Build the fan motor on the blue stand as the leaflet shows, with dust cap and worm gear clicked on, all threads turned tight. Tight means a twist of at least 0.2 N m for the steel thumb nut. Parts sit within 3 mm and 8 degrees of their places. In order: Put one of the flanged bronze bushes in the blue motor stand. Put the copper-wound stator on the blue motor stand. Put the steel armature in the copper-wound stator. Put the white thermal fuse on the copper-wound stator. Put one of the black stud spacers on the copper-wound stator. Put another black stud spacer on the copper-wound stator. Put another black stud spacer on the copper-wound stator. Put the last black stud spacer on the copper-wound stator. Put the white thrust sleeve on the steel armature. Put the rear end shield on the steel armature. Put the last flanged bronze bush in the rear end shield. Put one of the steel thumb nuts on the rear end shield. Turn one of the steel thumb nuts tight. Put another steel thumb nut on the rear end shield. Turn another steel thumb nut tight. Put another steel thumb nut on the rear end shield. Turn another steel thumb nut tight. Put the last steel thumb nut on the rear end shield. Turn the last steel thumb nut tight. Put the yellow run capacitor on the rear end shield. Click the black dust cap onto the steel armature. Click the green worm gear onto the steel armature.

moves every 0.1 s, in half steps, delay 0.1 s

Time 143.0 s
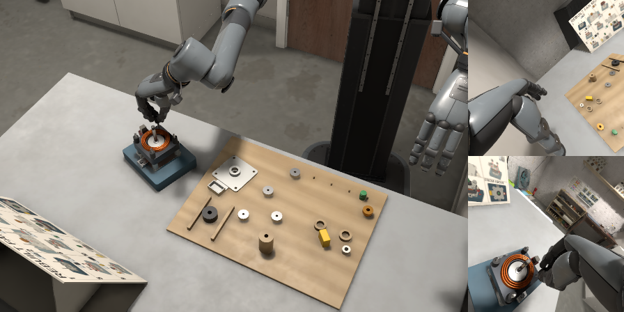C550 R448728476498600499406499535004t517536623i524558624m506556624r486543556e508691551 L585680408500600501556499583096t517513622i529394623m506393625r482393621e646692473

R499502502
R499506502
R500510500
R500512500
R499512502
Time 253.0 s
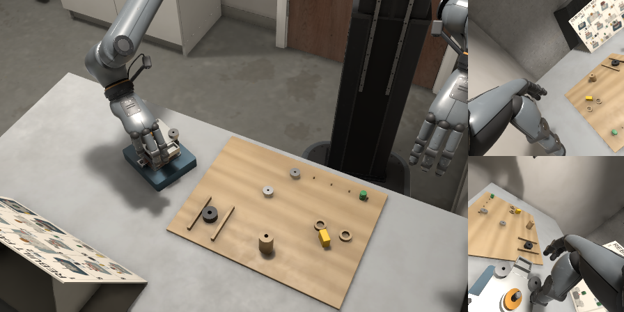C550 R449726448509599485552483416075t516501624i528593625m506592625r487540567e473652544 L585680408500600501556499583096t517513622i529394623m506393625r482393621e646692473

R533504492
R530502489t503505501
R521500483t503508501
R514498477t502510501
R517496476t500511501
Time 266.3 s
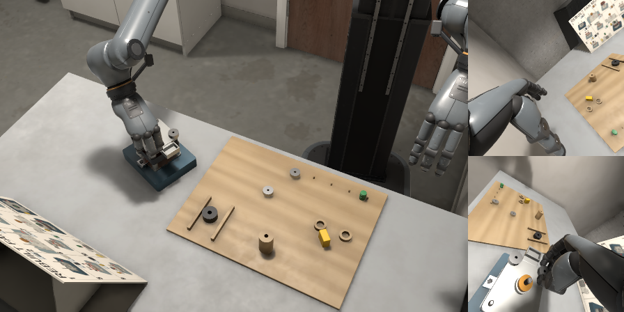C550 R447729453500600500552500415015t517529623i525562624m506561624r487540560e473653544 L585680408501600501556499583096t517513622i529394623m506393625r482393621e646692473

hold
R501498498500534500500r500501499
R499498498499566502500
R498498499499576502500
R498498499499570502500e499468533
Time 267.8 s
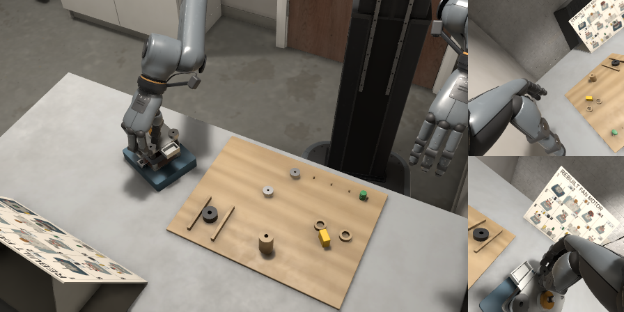C550 R447729453500600500446500416015t514529623i525562625m506560624r486543557e481662559 L585680408500600501556499583096t517513622i529394623m506393625r482393621e646692473

hold
R502500499500516500500
R502500499500534500500t509530488i499484494m500488495 L502500501
R502500499500540500500t510531487i499483493
R502500499500540500500t511531487m500487494
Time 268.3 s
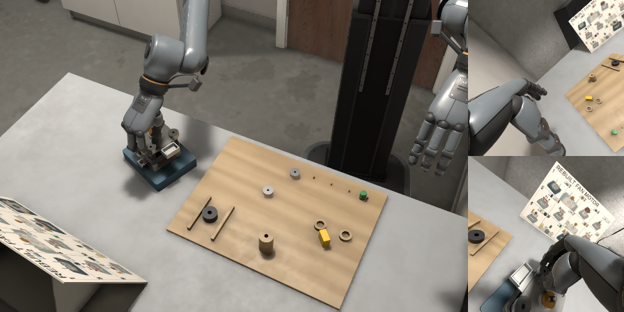C550 R447729453500600500437500422015t514529623i525562625m506561624r486543557e483665559 L585680408501600501556499583096t517513622i529394623m506393625r482393621e646692473

R502500499500542500500
R502500499500540500500t512531487
R502500499502530501500
R502500499502522501500
R502500499500516500500
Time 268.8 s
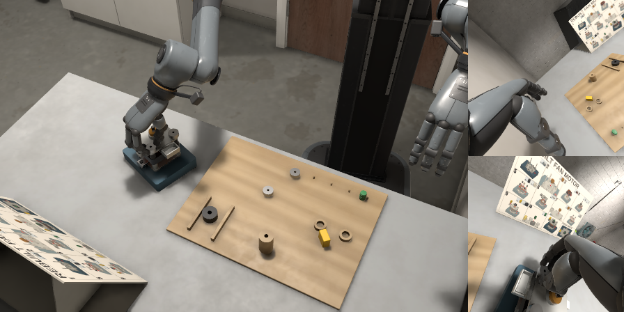C550 R447729453500600500415500447015t514530623i525562624m506561624r486543557e487673555 L585681408501600501556499583096t517513622i529394623m506393625r482393621e646692473

R504500499500514500500
R504500499500516500500
R502500501500516500500t513531487 L500500500
hold
hold
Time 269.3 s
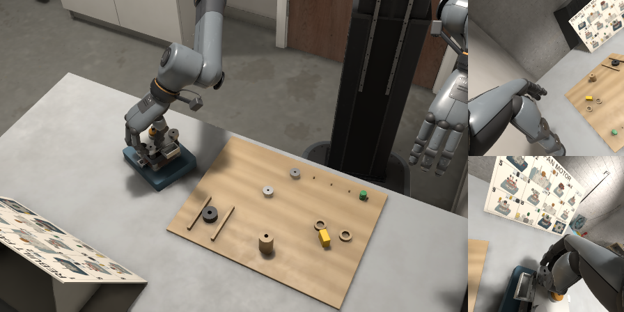C550 R447729453500600500409500458015t514530623i525562624m506561624r486543557e489676552 L585681408501600501556499583096t517513622i529394623m506393625r482393621e646692473

R502500501500500500500
Rt514531487
hold
hold
hold
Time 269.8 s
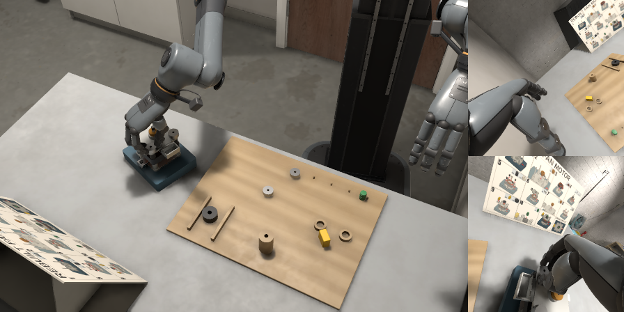C550 R447729453500600500409500458015t515530623i525562624m506561624r486543557e489676552 L585681408501600501556499583096t517513622i529394623m506393625r482393621e646692473

Rt509521493i499488496m500491496
Rt502505499i500497499m500498499
Rt500499500i500501500m500501500
Rt500499500i500501500m500501500
Rt501498500i500502500m500502500
R500500500t501498500i500502500m500502500
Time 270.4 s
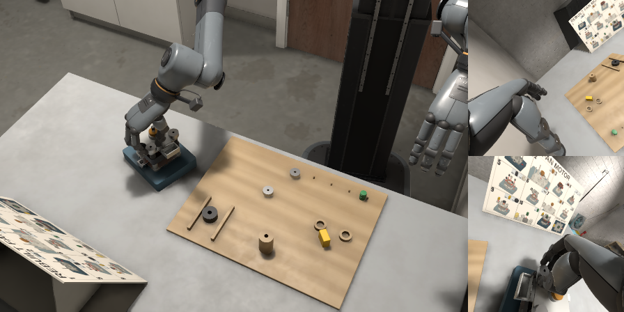C550 R447729453500600500409500459019t514528623i525564625m506563624r486543557e489676552 L585681408500600501556499583096t517513622i529394623m506393625r482393621e646692473

Rt501496500i500504500m500504500
Ri500503500
Rt501499500i500501500m500502500r500499503
Rr500498506
Rt501501500r500498507
R500500500t501501500r500499505
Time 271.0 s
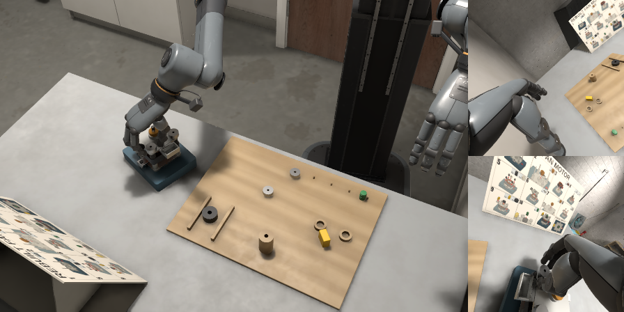C550 R447729453500600500409500459026t516525623i525568625m506567624r487542560e489676552 L585681408500600501556499583096t517513622i529394623m506393625r482393621e646692473

R500502500500490500500m500501500r500499504
R500500500500460500500
R499496502500428500500r500500502
R499496502501406498500
R500498500499398498500e443394520
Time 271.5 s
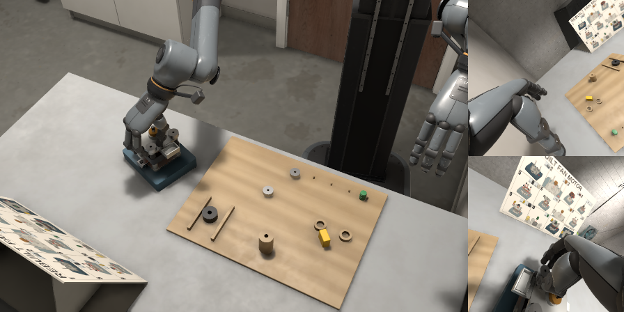C550 R447729453500600501424500435026t516525623i525568625m506568624r487540566e486671557 L585681408500600501556499583096t517513622i529394623m506393625r482393621e646692473

R499498498498410499500
R499496498498426499500
R498496499499434498500
R498496499500436500500
R500496500500436500500
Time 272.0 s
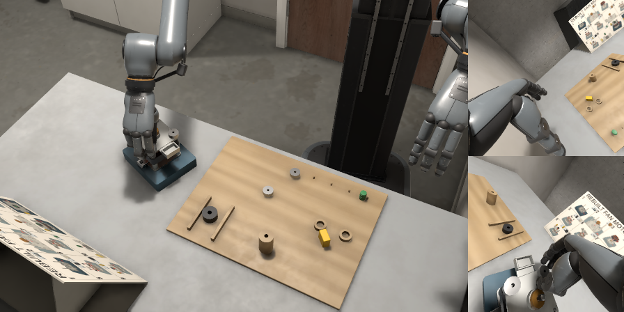C550 R447729453500600501492501400026t516525623i525568625m506568624r487540567e474646555 L585681408500600501556499583096t517513622i529394623m506393625r482393621e646692473

R502496501499434498500
R502498499499438498500t500505500i500495500m500496500
R502502499499448498500
R502502499500464500500t500499500i500495500m500495500
R502500499500482500500t500499500i499495500m500495500
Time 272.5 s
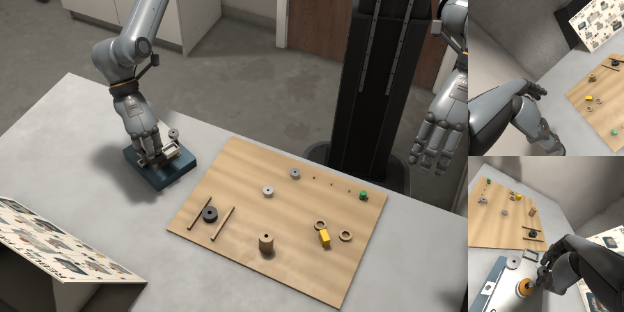C550 R447729453500600500542500409023t517526624i525565625m506566624r487540567e473651546 L585680409500600501556499583096t517513622i529394623m506393625r482393621e646692473

Ri500499500m500495500
Rm500495500
Rm500495500
Rt501512497i499493498m500496498r500500499
Rt502523493i499488496m500492495r500500497
hold
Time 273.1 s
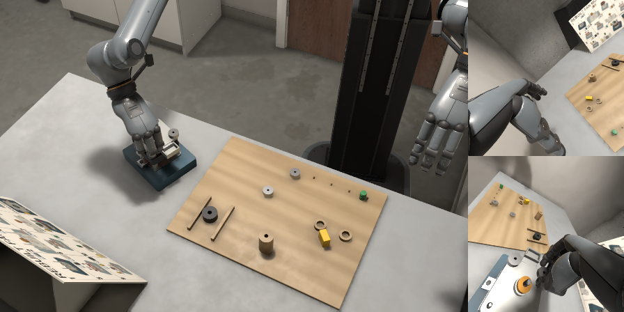C550 R447729453500600500552499415018t517525624i525561625m506559625r487540567e473653544 L585681408500600501556499583096t517513622i529394623m506393625r482393621e646692473

Rt503524493i499488496m500491495r500500497
R499502502m500490496r500500497
R499502504r500500497
Rt504524492i499487495m500490495r500500497
R499502502t504527491i499485495m500487494r500500497
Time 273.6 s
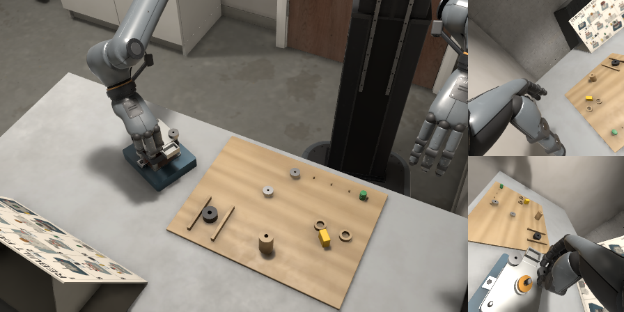C550 R447729453500600499552499415016t516528623i525561625m506559624r487540562e473653545 L585681408500600501556499583096t517513622i529394623m506393625r482393621e646692473

Rt504530489i499483494m500486493
R499502502502502501500t505531488i499483493r500501498
R499502502502514501500r500501498
R499502502500530500500
R499502502500538500500
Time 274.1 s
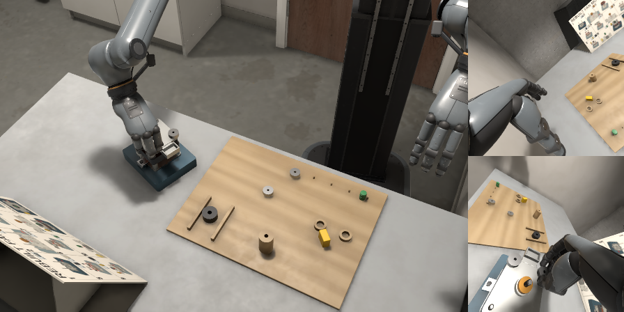C550 R447729453500600500546500411015t515528623i525560624m506559624r487541557e473652545 L585681408500600501556499583096t517513622i529394623m506393625r482393621e646692473

R498502501499540502500i499484494r500501499
R498502501499542502500
R496502501500542500500t510531488m500484492
R493502502502542501500
R493502502501540502500m500482491r500501500
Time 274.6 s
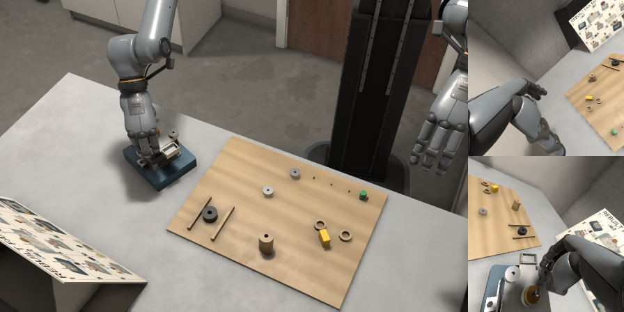C550 R448729453501600500512500401015t514529623i525558624m506562625r486542556e473646552 L586681408500600501556499583096t517513622i529394623m506393625r482393621e646692473

R493502502499532502500
R491502502498522499500
R491502502500518500500t509530488i499488495m500481490
R491502504500516500500
R498502499500494500500
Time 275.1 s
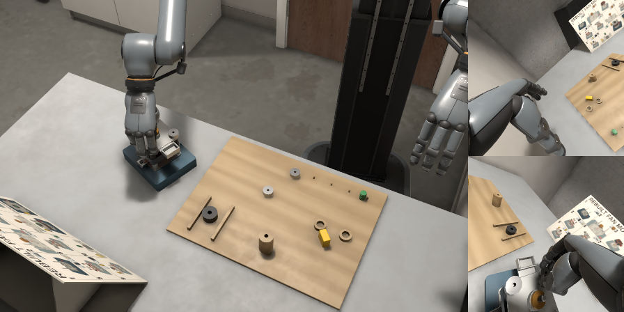C550 R448729453500600500490500401014t513529623i524557624m506562625r486543556e473643554 L586681408500600501556499583096t517513622i529394623m506393625r482393621e646692473

hold
hold
Rt510531488i499489496
L502500501
R498502501500510500500
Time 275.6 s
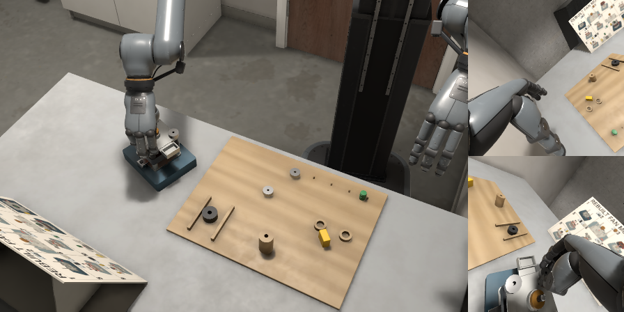C550 R448729453500600500494500400014t514529623i524557624m506562624r486543556e472642554 L585681408500600501556499583096t517513622i529394623m506393625r482393621e646692473

R498502501500526500500
R498502501500538500500e517540523
R498502501500542500500
R498502501500536500500t512531488m500480491
R498500499500492500500
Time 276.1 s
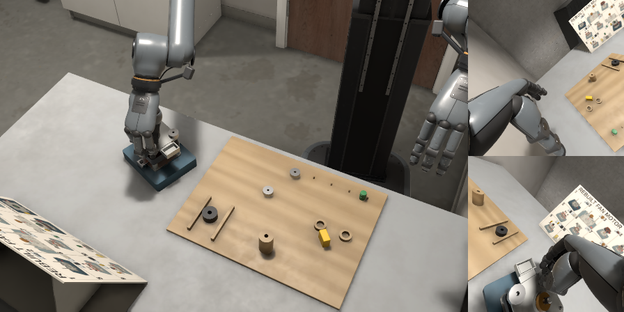C550 R449729453501600500469500405011t518531623i524555623m506563625r486543556e475649557 L586681408500600501556499583096t517513622i529394623m506393625r482393621e646693473

Rt503525489m500478489
Rt501527489i499490496m500476489
hold
hold
R499502504500518500500t499527488i499491496
R497502503500534500500
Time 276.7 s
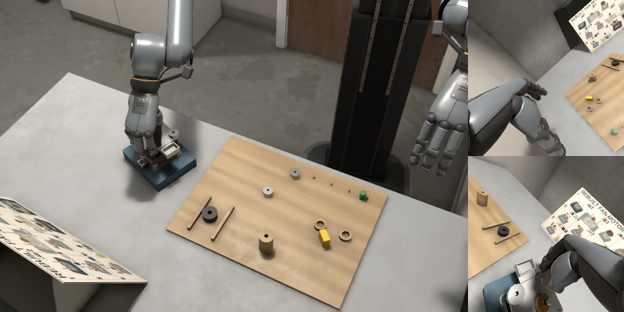C550 R449729452501600500476500403008t523532623i524553623m506562625r486543556e474647557 L586681408500600501556499583096t517513622i529394623m506393625r482393621e646693473

R497502505500540500500
R497502505502542501500
R497502505502542499500t500528488i499493497m500476487
R496502507502542499500
R494504513502542501500i499492497m500481491 L497498503
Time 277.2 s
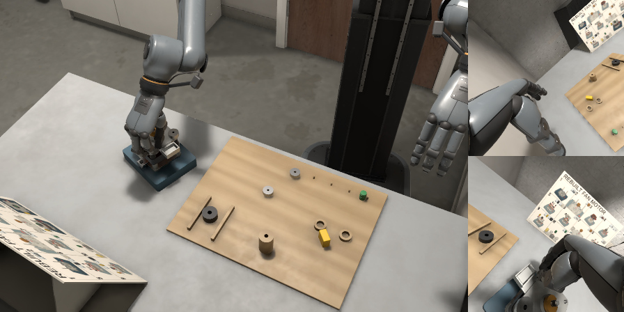C550 R449729451501600499446500416002t521538621i524550622m506562625r486543556e480660559 L586681408500600501556499583096t517513622i529394623m506393625r482393621e646693473

R494506513502542501500
R494506513502542501500
R494506515502542501500
R493506517502544501500t502522490m500478489
R495506517504542499500
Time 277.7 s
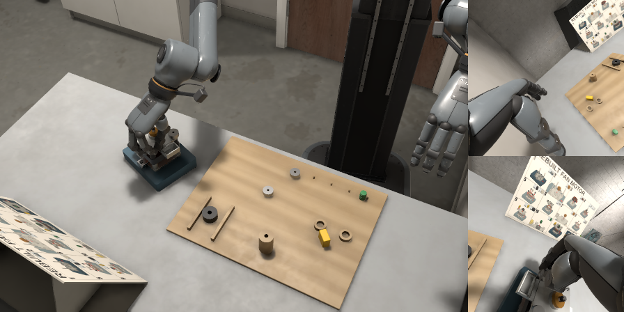C550 R449728451501600498419500441002t519538621i524549622m506565626r486543556e485670556 L586681408500600501556499583096t517513622i529394623m506393625r482393621e646692473

R499500504500492500500t501522490m500478490 B500500500
Rt501520491
Rt501521490i499489495m500478490
hold
Ri499487495
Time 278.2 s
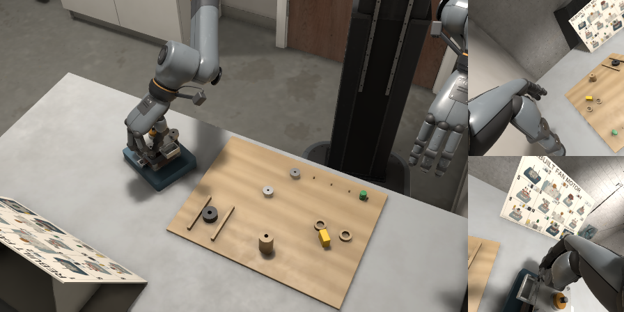C550 R449728450501600497418499443000t520542620i524552623m506562626r486543556e486671555 L585681408501600501556499583096t517513622i529394623m506393625r482393621e646693473

R502500509t500521491i499488495 L503498503
R502500507t499512495i500495497m500486493r500499502
R501498504t498495501i501509501m500499497r500497506
R501496502t497483502i502517501m500508498r500499506
R501492502t497480503i502517501m500509498r500498507
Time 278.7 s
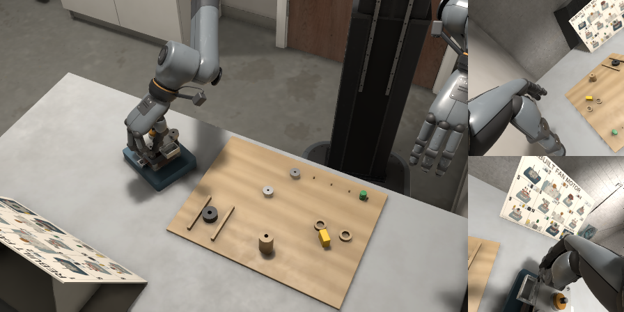C550 R449728450501600498417499444000t520541621i524554623m506562626r487542559e485671554 L585681408501600501556499583096t517513622i529394623m506393625r482393621e646692473

R500482506t497480503m500509500r500499505
R500476508t499494501i500501500m500501500
R501482504500496500500i500499500m500499500 L500500500
R502492501500490500500t500503500
R501498498500482500500t500502500e489480510
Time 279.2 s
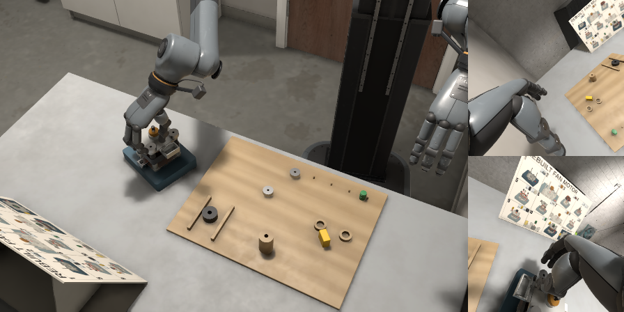C550 R449724451501600498418499443030t517522624i525569624m506570624r487540566e485670556 L586680409500600501556499583096t517513622i529394623m506393625r482393621e646693473

R500500500500474500500
R499500502500468500500
R499498502500464500500
R499498502500464500500
R500498500500464500500 L498500499
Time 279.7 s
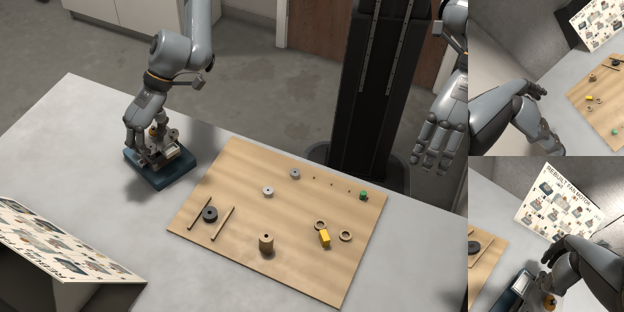C550 R449724451501600499435499424028t517524624i525569624m506569624r487540566e482663559 L586681408500600501556499583096t517513622i529394623m506393625r482393621e646693473

R499498498501464498500
R498500499501464498500 L500500500
R500500500500464500500
R502500501500466500500
R502498501500466500500
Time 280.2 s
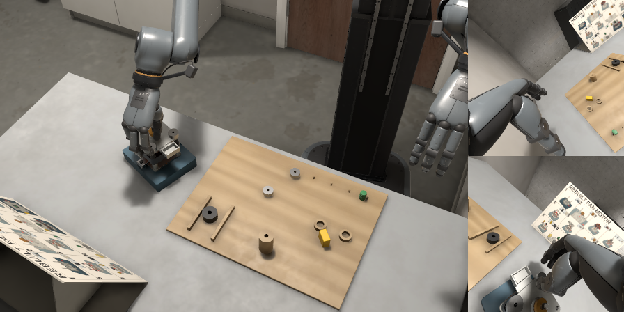C550 R449724451501600499461500408028t517524624i525569624m506569624r487540566e477652559 L586681408500600501556499583096t517513622i529394623m506393625r482393621e646693473

R500498500502464501500
R498498499502464501500
R500500500500464500500e486468476
R500500500500464500500
R500498500500464500500
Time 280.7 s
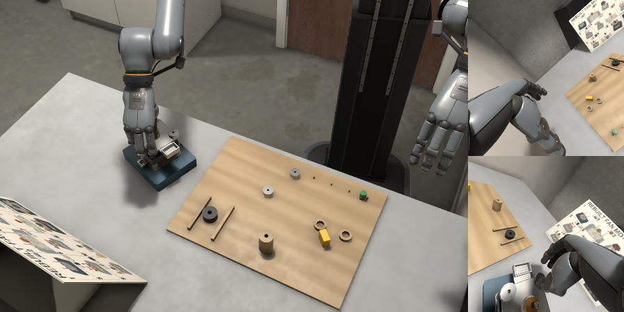C550 R449724451501600500496500400028t517524624i525569624m506569624r487540566e472642554 L586681408500600501556499583096t517513622i529394623m506393625r482393621e646692473

R502498501501464498500
R502500501500464500500
R502500499500462500500
R502500499500464500500
R502498501500466500500
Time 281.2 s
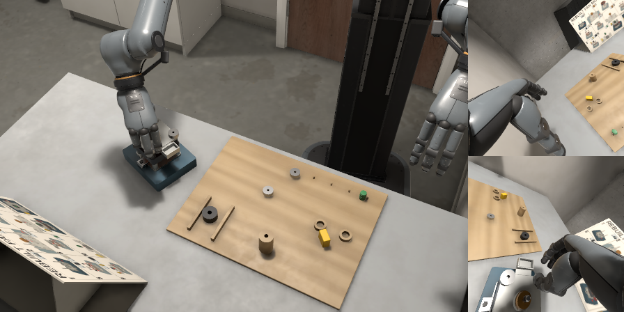C550 R449724451500600501530500405028t517524624i525569624m506569624r487540566e472646550 L586681408501600501556499583096t517513622i529394623m506393625r482393621e646692473

R502500501500470500500
R500500500500478500500
R500500500500486500500
hold
R499500502502498501500
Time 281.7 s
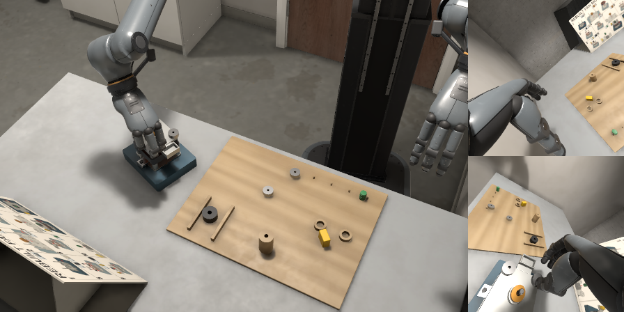C550 R449724451500600500552500414028t517524624i525569624m506569624r487540566e473650545 L586681408500600501556499583096t517513622i529394623m506393625r482393621e646692473

hold
R500498500
hold
R497500503
R494500507
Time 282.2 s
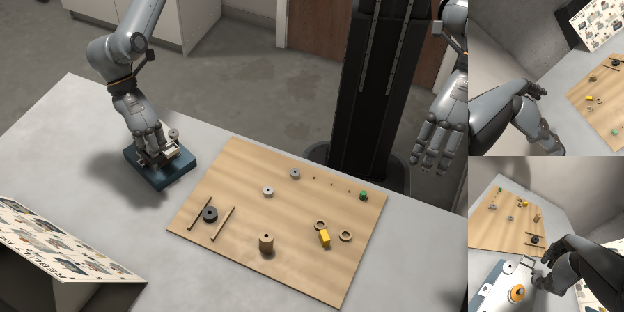C550 R449724451500600501552501415028t517524624i525569624m506569624r487540566e473650545 L586681408500600501556499583096t517513622i529394623m506393625r482393621e646692473

R492500508
R492500508
hold
hold
hold
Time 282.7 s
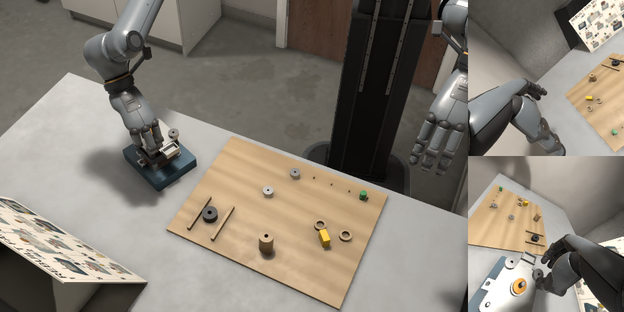C550 R447724453500600501552501415028t517524624i525569624m506569624r487540566e473650545 L586681408500600501556499583096t517513622i529394623m506393625r482393621e646692473

hold
hold
hold
R501498498
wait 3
R499508502
R499518504
R499526502
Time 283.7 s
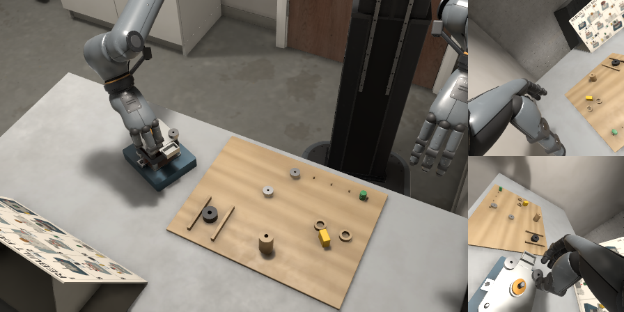C550 R447724453500600501552501415028t517524624i525569624m506569624r487540566e473651545 L586681408500600501556499583096t517513622i529394623m506393625r482393621e646692473

R500526500
R500516500
hold
hold
Rt500503500i500499500m500498500
R500500500t500505500i500497500m500496500
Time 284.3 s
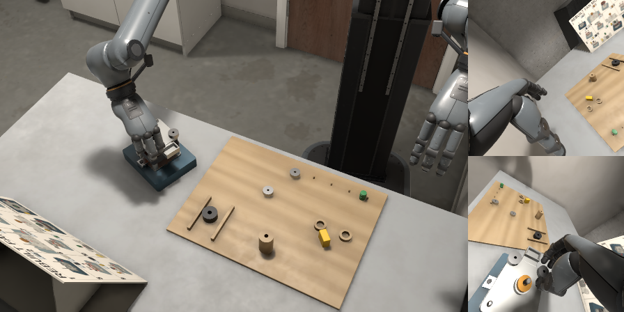C550 R447729453500600501552501415028t517524624i525569624m506569624r487540566e473653544 L586681408500600501556499583096t517513622i529394623m506393625r482393621e646692473

Rt500505500i500497500m500496500
Rt500499500i500496500m500496500
Ri500496500m500496500
Rm500496500
Ri500496500m500495500
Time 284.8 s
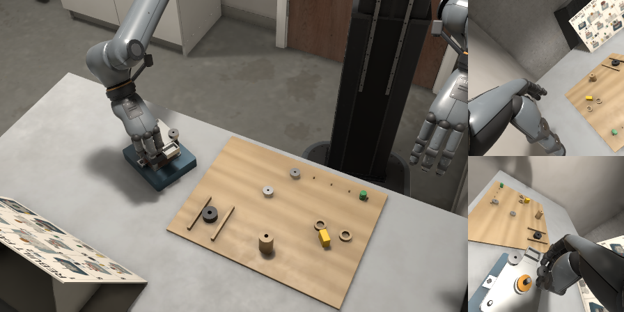C550 R447729453500600501552501415022t517525624i525564624m506563624r487540566e473653544 L586681408500600501556499583096t517513622i529394623m506393625r482393621e646692473

Rt500501500i500501500m500495500
Rm500495500
Rt500507498i500497499m500498499
Rt501517496i499492498m500494497r500501498
Rt502520495i499490498m500493496r500500497
Rt502521493i499490497m500491495r500500497
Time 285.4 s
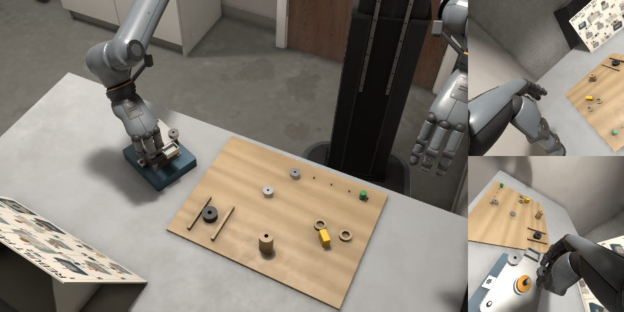C550 R447729453500600501552501415017t516527623i525562624m506559625r487540566e473653544 L586681408500600501556499583096t517513622i529394623m506393625r482393621e646692473

Rt503522493i499489496m500490495r500500497
Rr500500497
Rr500500497
R502500501500502500500r500500497
R500500500500516500500
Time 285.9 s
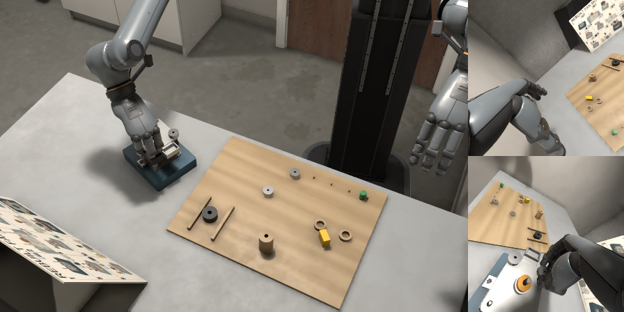C550 R447729453500600501552501415015t516528623i525561624m506559624r487540560e473653544 L586681408501600501556499583096t517513622i529394623m506393625r482393621e646692473

R500500500500532500500r500501498e497478526
R500500500499538502500t504523492m500490495r500501498
R500500500499540502500t506526491i499488496m500488494
R500500500500540500500t508529489i499487495m500485493r500501499
R500500500500538500500t509530488i499486495m500484492
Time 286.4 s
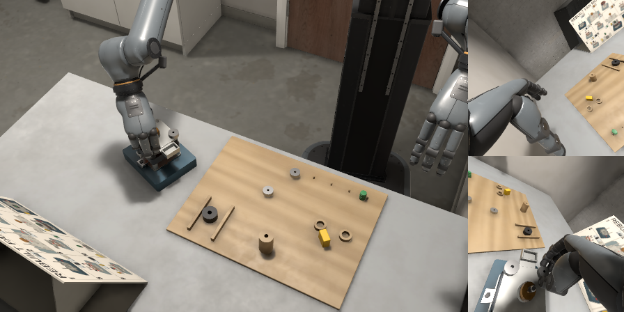C550 R447729453500600501525501403015t512528623i525560624m506560624r487541557e473649549 L586680408500600501556499583096t517513622i529394623m506393625r482393621e646693473

R500500500500530500500t511530488r500501499
R500500500500520500500m500486493
R500500500500516500500
R500500500500516500500t513530489
R500500500500496500500
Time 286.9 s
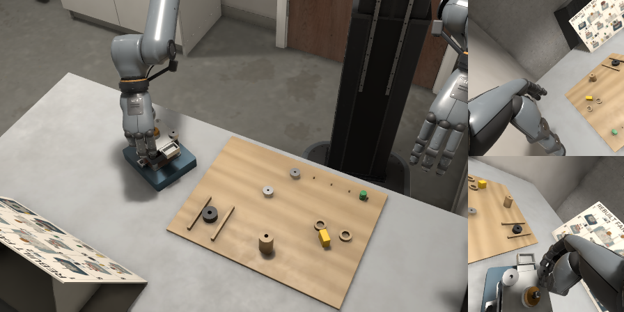C550 R447729453500600501504501400014t511529623i525561624m506559624r486543556e472644552 L586680408500600501556499583096t517513622i529394623m506393625r482393621e646693473

Rt514531488
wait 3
Rt509521494i499490497m500491496
Rt502505499i500498499m500498499
Rt500499500i500501500m500501500
Rt500499500i500502500m500501500
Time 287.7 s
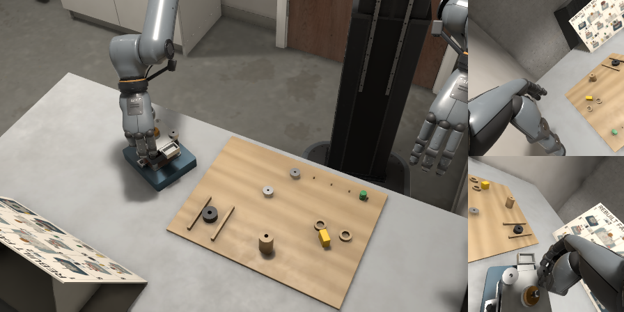C550 R447729453501600501507501400016t512528623i525561624m506559624r486543556e472644552 L586681408500600501556499583096t517513622i529394623m506393625r482393621e646693473

Rt501499500i500502500m500501500
Rt501498500i500502500m500502500
Rt502497500i500505500m500507500r500499503
Rt503498500m500508500r500498506
Rt503501500i500502500r500498507
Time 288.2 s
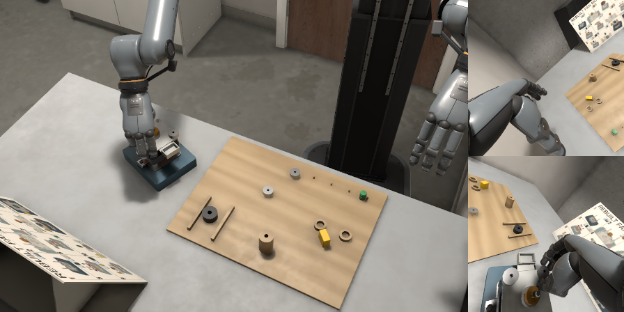C550 R447730453501600501507501400026t513524623i525567624m506565624r487542558e472644552 L586681408501600501556499583096t517513622i529394623m506393625r482393621e646693473

Rm500501500r500499506
Rt502502500r500500504
R501498498r500500503
R499496498498492501500
R498496499499466502500
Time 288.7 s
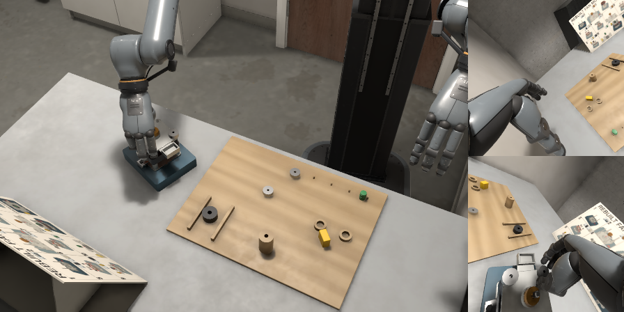C550 R447729453500600501507501400026t517525623i525567624m506568624r487540566e472644552 L586681408500600501556499583096t517513622i529394623m506393625r482393621e646693473

R500496500500444500500
R502496499499454498500
R502498499499474498500t500502500i500499500m500498500
R502500501500476500500t500500501i500496500m500496500
R502502501500468500500t500500501m500496500
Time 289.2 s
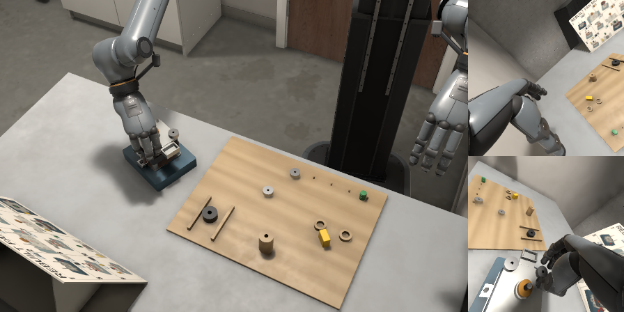C550 R447729453500600500540500409025t517525624i525567624m506566624r487540566e473650548 L585681408501600501556499583096t517513622i529394623m506393625r482393621e646693473

R502502499500476500500t500499500i500496500m500496500
Rt500500499i500496500m500496500
Ri500496500m500496500
Ri500496500m500495500
Ri500501500m500495500
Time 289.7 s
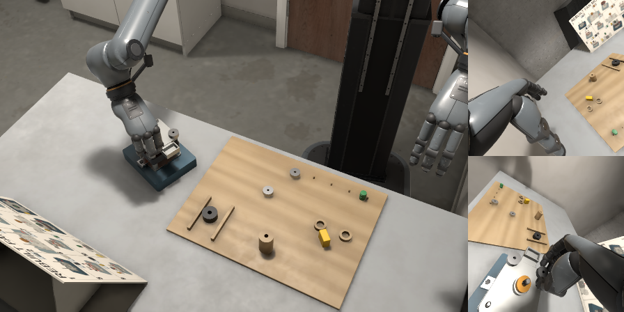C550 R447729453500600500553500415020t517524623i525561625m506560624r487540566e473653544 L586681408501600501556499583096t517513622i529394623m506393625r482393621e646693473

Rm500495500
Rt501511498i500494498m500497498r500500499
Rt502519495i499490497m500494496r500500497
Rt501518496
Rt502519495i499490497m500492496r500500497
R500500500500502500500t503522493i499488496m500490495r500500497
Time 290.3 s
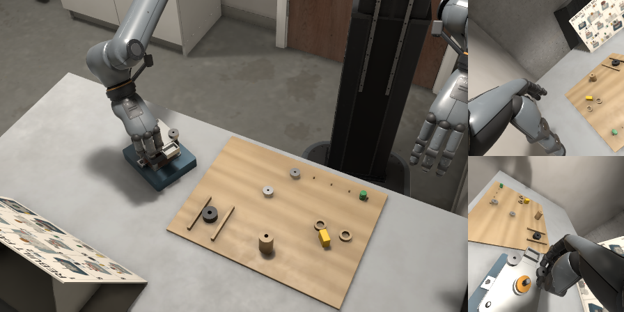C550 R447729453500600500552500415016t516527623i525561624m506558624r487540564e473653544 L586681408501600501556499583096t517513622i529394623m506393625r482393621e646693473

R500500500500516500500r500500497
R500500500500530500500r500500497
R500500500500538500500t504523493i499488496r500500497
R499500502502540501500t505526491i499487495m500488494
R498500501502540501500t507529490i499486495m500486493r500501498
